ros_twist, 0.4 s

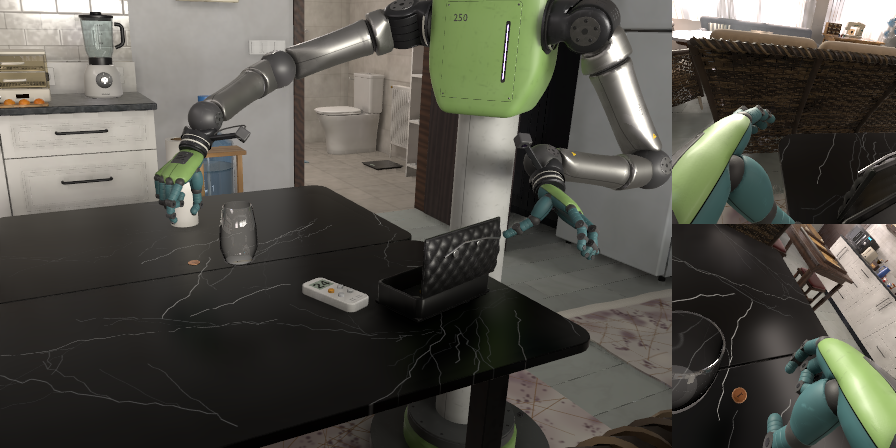R 696 -382 853, 9 2 -100, 97 22 9, 35, tips 16 13 112, 15 83 118, 6 43 75, -9 40 66, -22 39 60. L 455 270 860, 69 -17 -70, -36 -92 -13, 96, tips 15 32 111, 21 -125 111, 4 -126 112, -12 -126 109, -30 -122 87. Camera 1508 502 1223, -80 -51 -31, -54 84 2

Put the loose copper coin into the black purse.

right_twist: {linear: {x: 0.002, y: 0.043, z: -0.060}, angular: {x: -0.03, y: 0.11, z: 0.06}}
right_gripper: {position: 0.024}
right_thumb: {thumb_x: 0.002, thumb_y: 0.014, thumb_z: -0.002}
right_index: {index_x: 0.002, index_y: -0.014, index_z: -0.006}
right_middle: {middle_x: 0.000, middle_y: 0.000, middle_z: 0.000}
right_ring: {ring_x: 0.000, ring_y: 0.000, ring_z: 0.000}
right_little: {little_x: 0.000, little_y: 0.000, little_z: 0.000}
left_twist: {linear: {x: 0.000, y: 0.000, z: 0.000}, angular: {x: 0.00, y: 0.00, z: 0.00}}
left_gripper: {position: 0.096}
left_thumb: {thumb_x: 0.000, thumb_y: 0.000, thumb_z: 0.000}
left_index: {index_x: 0.000, index_y: 0.000, index_z: 0.000}
left_middle: {middle_x: 0.000, middle_y: 0.000, middle_z: 0.000}
left_ring: {ring_x: 0.000, ring_y: 0.000, ring_z: 0.000}
left_little: {little_x: 0.000, little_y: 0.000, little_z: 0.000}
